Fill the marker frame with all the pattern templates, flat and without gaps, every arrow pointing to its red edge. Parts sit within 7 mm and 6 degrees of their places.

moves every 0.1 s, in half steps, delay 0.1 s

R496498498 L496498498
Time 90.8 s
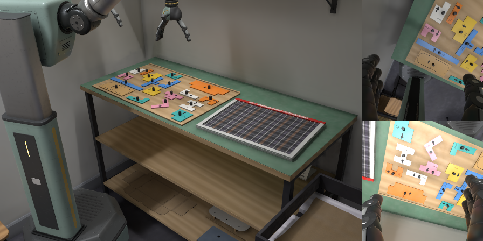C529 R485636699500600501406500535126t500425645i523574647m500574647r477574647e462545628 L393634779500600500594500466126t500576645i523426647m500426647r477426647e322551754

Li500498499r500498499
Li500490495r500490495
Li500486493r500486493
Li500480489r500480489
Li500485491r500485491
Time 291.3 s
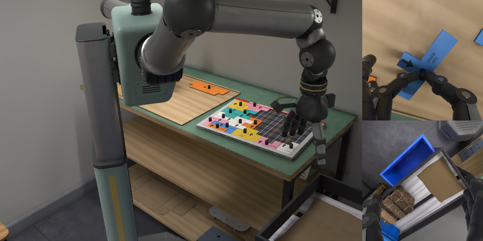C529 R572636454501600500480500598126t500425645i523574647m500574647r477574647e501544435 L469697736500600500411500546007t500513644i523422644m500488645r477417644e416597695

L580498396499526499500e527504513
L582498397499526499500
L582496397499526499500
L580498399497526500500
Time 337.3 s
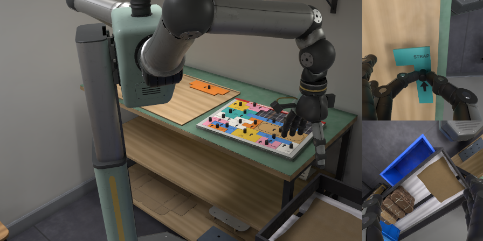C529 R571636453501600500481500598126t500425645i523574647m500574647r477574647e501545435 L432700703500600500423500436008t500514644i523423645m500489645r477419644e387580667

B504495467
B506492452
B507490441
B508489436
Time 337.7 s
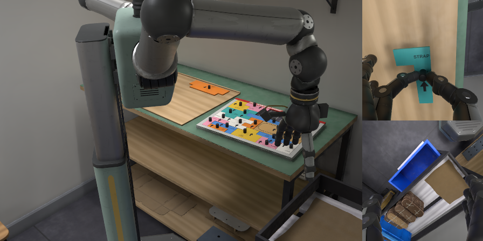C529 R561635439501600500492500600126t500425645i523574647m500574647r477574647e491545429 L452700702501600500416500446008t500514644i523423645m500489645r477419644e400580671

B508489436
B507490441
B506492451
B504494465
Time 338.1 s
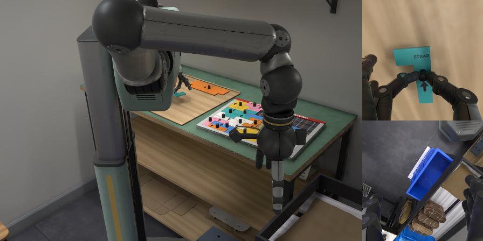C529 R541636416501600500511500599126t500425645i523574647m500574647r477574647e470545420 L483699695500600500407500462007t500514644i523423645m500489645r477419644e427580675

B502497481
hold
hold
hold
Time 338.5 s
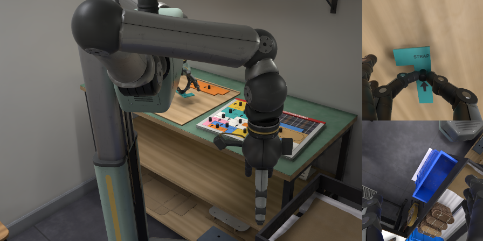C529 R535636411501600500515500599126t500425645i523574647m500574647r477574647e462545418 L490699693500600500406500467007t500514644i523423645m500489645r477419644e436580675

hold
hold
L501496499500502500500
L513490493500512500500
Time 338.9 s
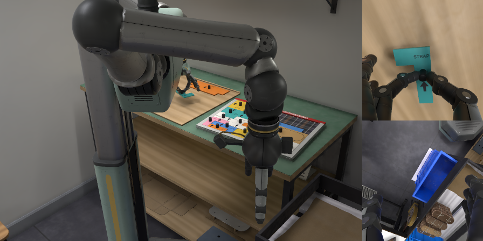C529 R535636411501600500515500599126t500425645i523574647m500574647r477574647e462545418 L490700693500600500406500467007t500514644i523423645m500489645r477419644e436580675

L531486487500528500500
L560488476500550500500
L584494467501570499500
L594500460501578499500e575514541
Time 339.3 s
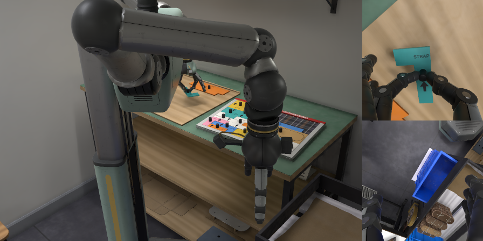C529 R535636411501600500515500599126t500425645i523574647m500574647r477574647e462545418 L500697689500600500400500495007t500514644i523423645m500489645r477419644e441579678

L597500457500582500500e581522542
L593498458499580499500e583520534
L593498458499580499500e587522530
L594500457501582499500e594526526
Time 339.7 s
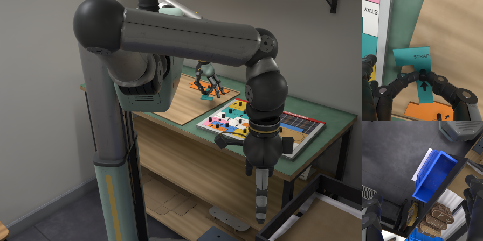C529 R535636411500600500515500599126t500425645i523574647m500574647r477574647e462545418 L522697680500600499416501554007t500514644i523423645m500489645r477419644e459583687

L592498457501580499500e591526521
L593498456499582499500e596534514
L592498454499582499500
L590500453501582499500
